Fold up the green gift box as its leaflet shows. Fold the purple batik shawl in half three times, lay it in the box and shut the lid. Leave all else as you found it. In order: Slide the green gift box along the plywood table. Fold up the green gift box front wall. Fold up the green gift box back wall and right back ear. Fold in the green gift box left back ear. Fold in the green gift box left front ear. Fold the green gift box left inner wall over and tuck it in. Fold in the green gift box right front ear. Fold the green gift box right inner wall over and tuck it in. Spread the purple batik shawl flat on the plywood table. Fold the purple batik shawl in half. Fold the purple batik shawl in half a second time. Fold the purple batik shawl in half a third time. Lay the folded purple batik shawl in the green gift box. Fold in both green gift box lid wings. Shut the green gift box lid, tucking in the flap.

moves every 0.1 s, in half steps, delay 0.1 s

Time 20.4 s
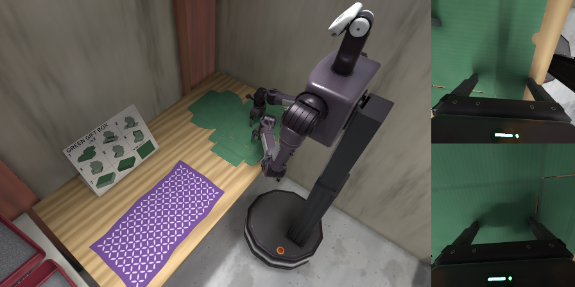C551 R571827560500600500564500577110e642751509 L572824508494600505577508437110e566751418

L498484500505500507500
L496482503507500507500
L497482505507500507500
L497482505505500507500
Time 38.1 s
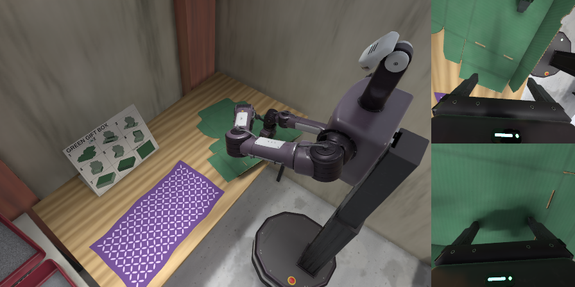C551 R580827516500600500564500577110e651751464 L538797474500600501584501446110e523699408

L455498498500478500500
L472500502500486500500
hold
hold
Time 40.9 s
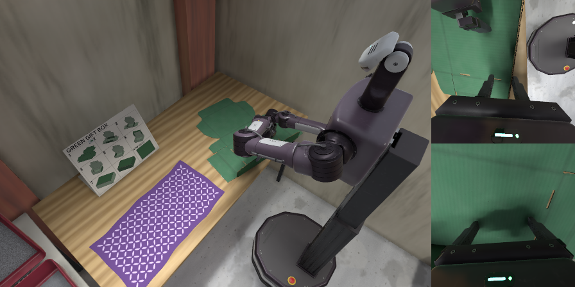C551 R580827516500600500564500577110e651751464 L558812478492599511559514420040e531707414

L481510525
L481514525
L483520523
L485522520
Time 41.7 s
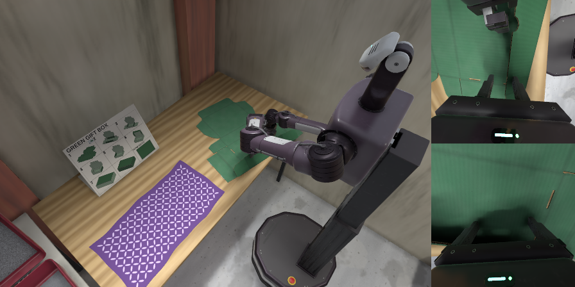C551 R580827516499600501564500577110e651751464 L551818487492599510559513420041e538709420

L493526509
R505522495
hold
hold
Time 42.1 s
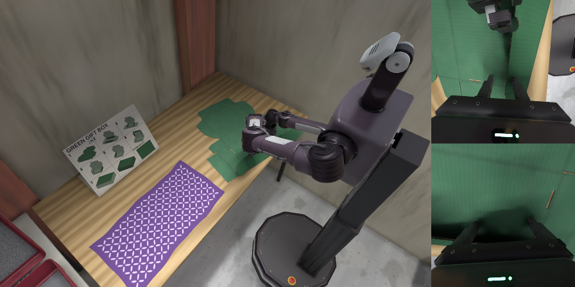C551 R580827516499600501564500577110e651751465 L551819487493599510559512420041e540710421

hold
R505520495
hold
hold
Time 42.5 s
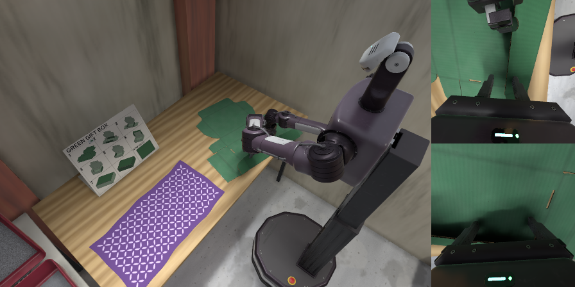C551 R580827516499600500564500577110e651751465 L550819488492599510559512420041e540710421

hold
L502506500
L505494493
L508480487505498503500
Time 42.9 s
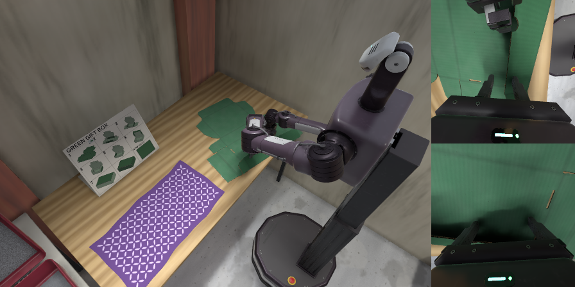C551 R580827516500600500564500577110e651751465 L551819487492599510559513420040e539710421

L507466481
L501460476e465472481
L494460475
L486464470500496500500
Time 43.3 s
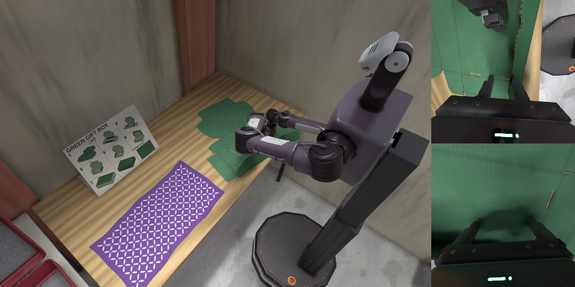C551 R580827516500600500564500577110e651751464 L552811483491599512559515421040e533706417

L479470469500492498500
L475474467499486496500
L471478468497482494500
L468482470497478494500
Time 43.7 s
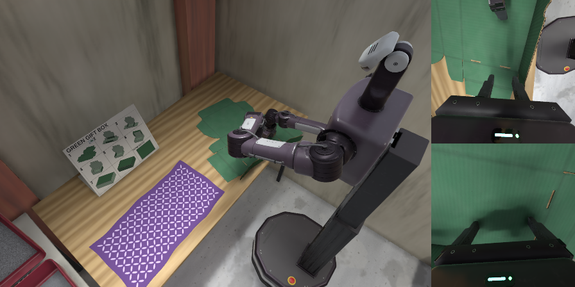C551 R580827516500600500564500577110e651751464 L547804476492599511566514426040e526702409

L466488472497476494500
L471492478497480496500
L478498485498486498500
L489500493
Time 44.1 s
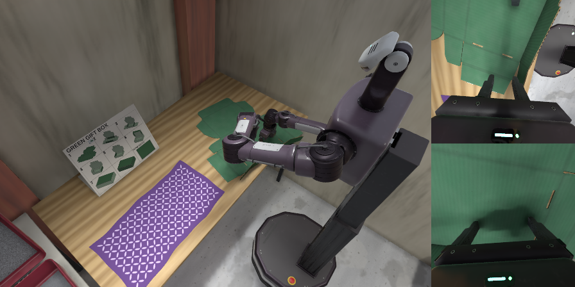C551 R580827516500600500564500577110e651751464 L540801470494599508577510437040e521700403

hold
L500502500500500500500
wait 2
R507520493 B501500500
R511520488 L502502500 B503499500
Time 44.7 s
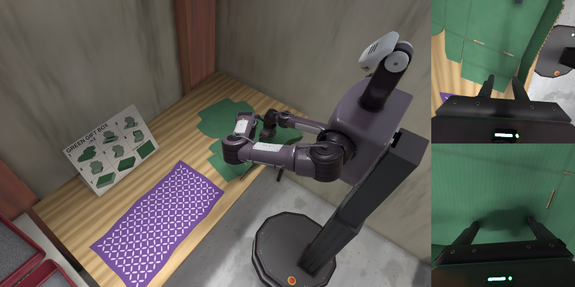C551 R580827516500600500564500577110e651751464 L539801470494599508578510439040e521700402

R512520484 B505498500
R514520482 B507498499
R517520479 B509498499
R519520477 B511497500
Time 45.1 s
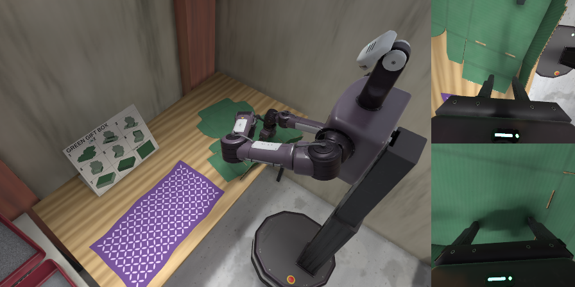C551 R580827516499600500564500577110e652751465 L537801472494599508578510439040e519700404

R520520473 B512497500
R520520473 B513497499
R520520471 B514496499
R522520469 B514496499
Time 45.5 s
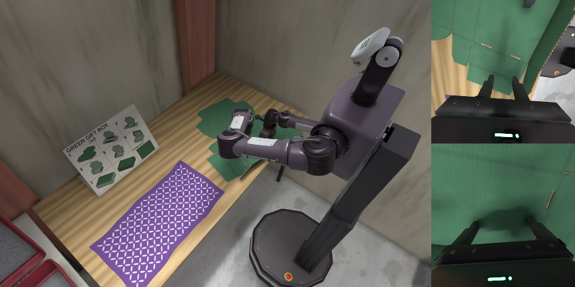C551 R580827516500600500564500577110e653752466 L535801476494599508578510438040e516700408

R522520469 B514496499
R522520469 B515496499
R522520469 B515496499
R522520471 B514496499
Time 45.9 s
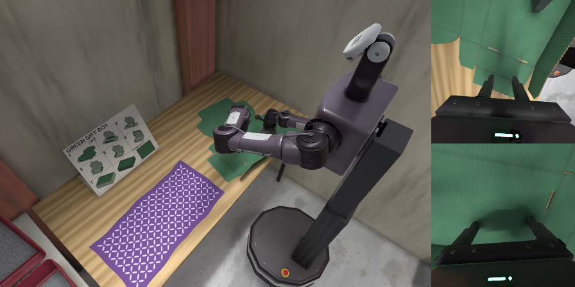C551 R580827516500600500564500577110e654751468 L531801482494599508578510438040e512700414

R520520473 B513496500
R519520475 B512497500
R517520477500498498500 B511497499
R515520480 B510497499
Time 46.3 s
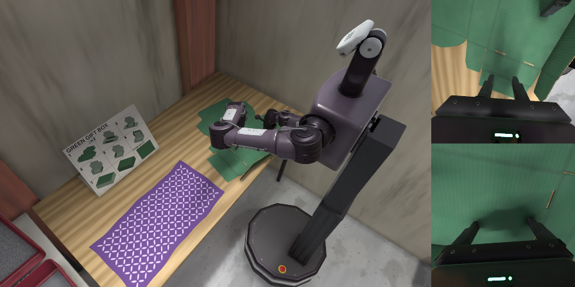C551 R580827516500600500564500577110e655751470 L528801487494599508578510438040e509700419

R514520484 B508498500
R512520488 B506499500
R509520491500498500500
B501499500
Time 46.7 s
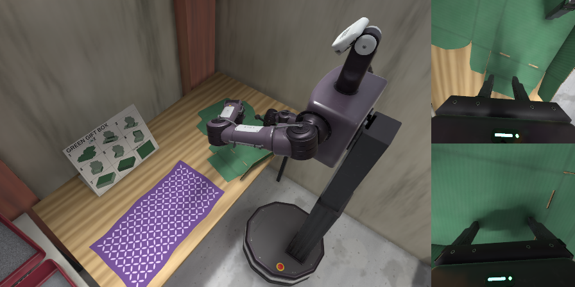C551 R580827516500600500564500577110e656750472 L525801491494599508578510438040e507700423

hold
R506518497
R506518497
hold
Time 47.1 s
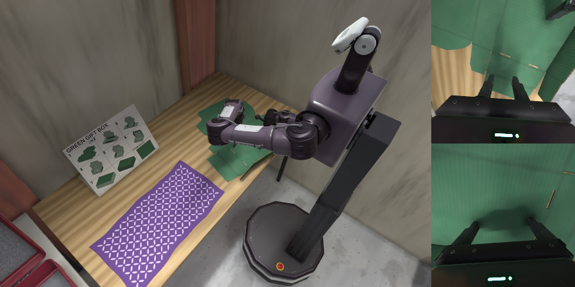C551 R580827516500600500564500577110e656750472 L525801491494599508578510438040e507700423

hold
L516502498498504500540
L534502495496510499540
L552506493495516497540
L564508493493520495540
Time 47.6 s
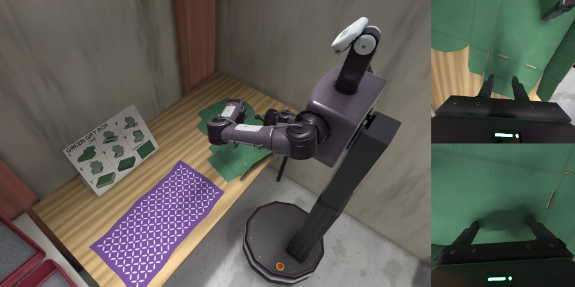C551 R580827516500600500564500577110e656750472 L530801490495600506575508434049e508701425

L568512493491522495540
L566516493494522497539
L562526495494518497500
L554538499495512497500
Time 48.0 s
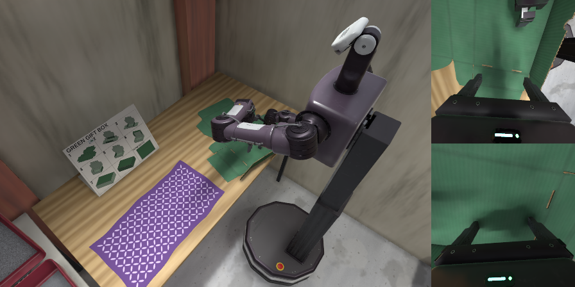C551 R580827516500600500564500577110e656750472 L543803489499600502564503423100e511703429

L536552501498506498500
L521562503
L510566503
L506564501e526524511
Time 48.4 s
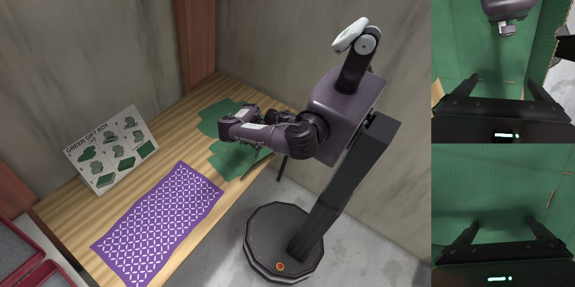C551 R580827516500600500564500577110e656750472 L551814489500600500560500420110e518710434

L502554500
L502538500
L502520500
hold
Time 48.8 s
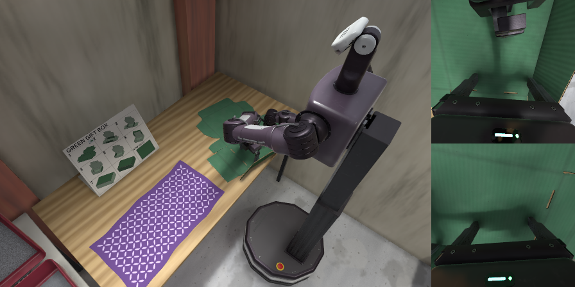C551 R580827516500600500564500577110e656750472 L552825489500600500560500420110e523714436

hold
L498504500
L498512500
L498518500
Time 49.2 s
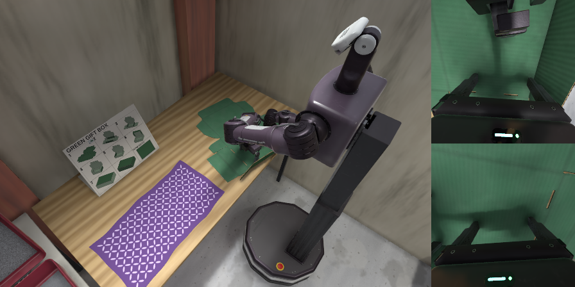C551 R580827516500600500564500577110e656750472 L552827490500600500560500420110e524715436

L500518500
L500518500
hold
R506520497 L500516500
L500514498
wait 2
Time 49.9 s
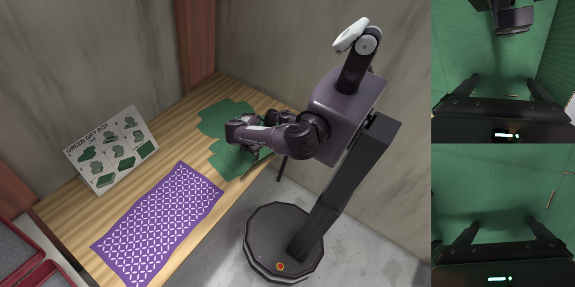C551 R580827516499600500564500577110e656750472 L552827490500600500560500420109e524715436

hold
R507520495498496498500 L503514495500498500500
R511518492498494498500 L509514491500496500500
R514518488500490498500 L518516481500492500500
R518518483500486498500 L525516474500488500500
R520518483498486498500 L526516472500488500500
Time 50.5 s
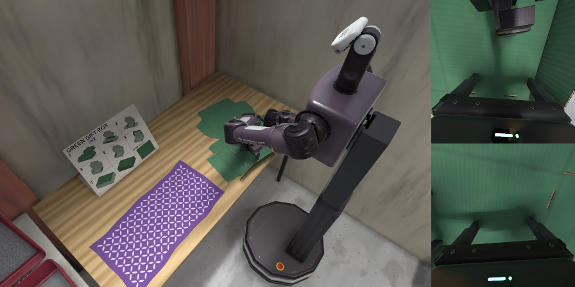C551 R580827515500600500562500578110e657750472 L553827489500600500561500421110e524716435

R520518483498486498500 L526516472500488500500
R518518483500488498500 L525516474500490500500
R518518483500488498500 L525516474500490500500
R518516483498488498500 L524516472500490500500
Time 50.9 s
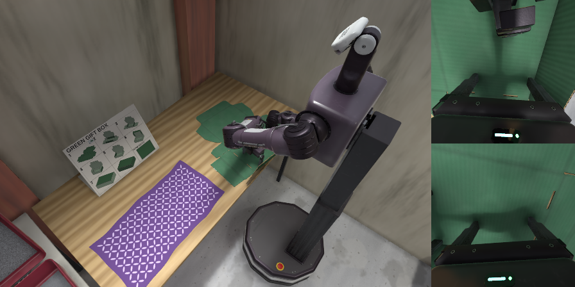C551 R583827513500600501555500583110e660750471 L557827484500600500568500426110e523718432

R518518483498488498500 L524516472500490500500
R516516484500488500500 L525516474500490500500
R516516484500490500500 L523516475500490500500
R514516486498492498500 L521516477500492500500
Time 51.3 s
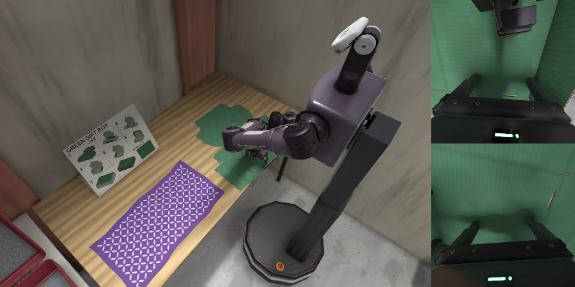C551 R585827510499600500548500588110e662749470 L562827480500600500573500432109e522720429

R512516488498494498500 L518516481500494500500
L512516486
hold
hold
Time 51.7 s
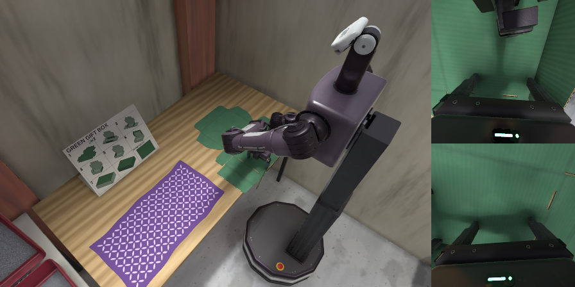C551 R586827509499600500544500590110e664748470 L564827478500600500576500435109e522721428

R502502500
Re500502514
R500502500500500500500e504500528
Re504500528
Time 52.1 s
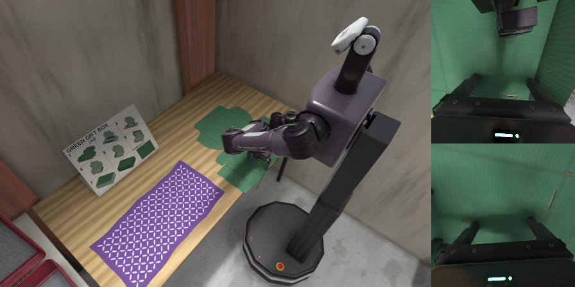C551 R586827509500600500544500590110e664749471 L564827478500600500576500435109e522721428

Re500500528
Re500500530
Re498500533
Re499500536
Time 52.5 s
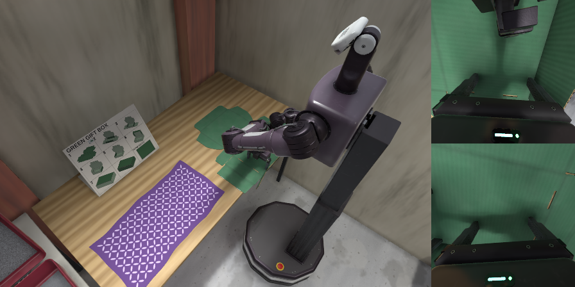C551 R586827509500600500544500590110e665749478 L564827478500600500576500435109e522721428

R502500500500502500460e498500527
R504496501500510500460e498500502
R504486514498516500460e489504479
R503472536496522501500
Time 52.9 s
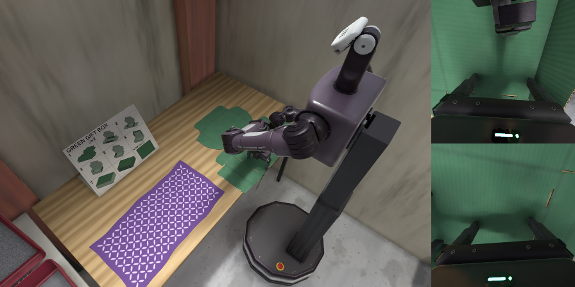C551 R587826510500600500549500587108e665748483 L564827478500600500576500435109e522721428

R504470556494522503460
R506478570491516507460
R509486578487512510468
R511490577485508510500
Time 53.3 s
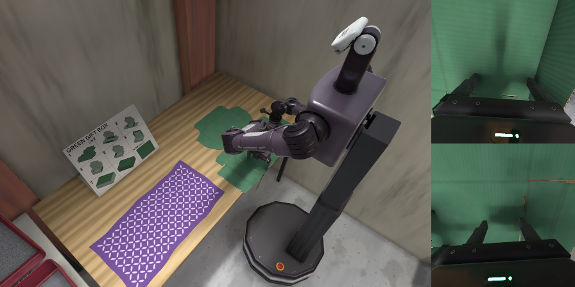C551 R587820523496600494560508579070e655751474 L564827478500600500576500435109e522721428

R510492575484506512500
R510492575484506512500
R511494577482506515500
R511496577480504517500
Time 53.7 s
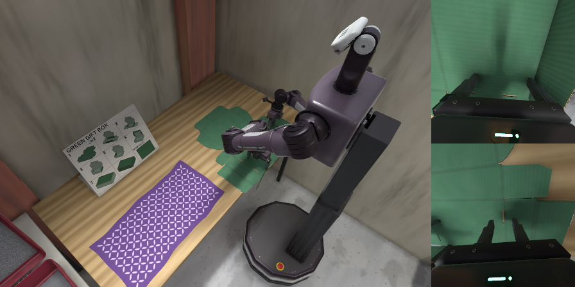C551 R589818540485597481562524574040e633751477 L564827478500600500576500435109e522721428

R508498574480504517500
R508500570480502517500e491470612
R507504566478502519500
R504506558477502521500
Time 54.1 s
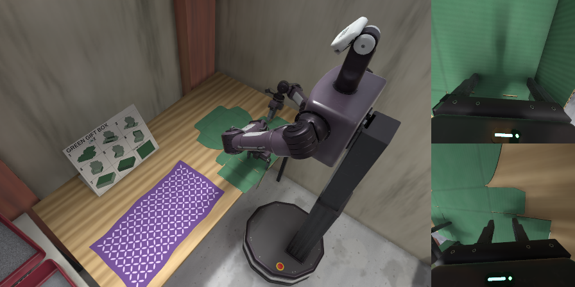C551 R590818557471589465559545567040e622745499 L564827478500600500576500435109e522721428

R503510548477500521500
R502512544478500519500
R503514538482502517500e534438586
R504512526488502512500e514450555
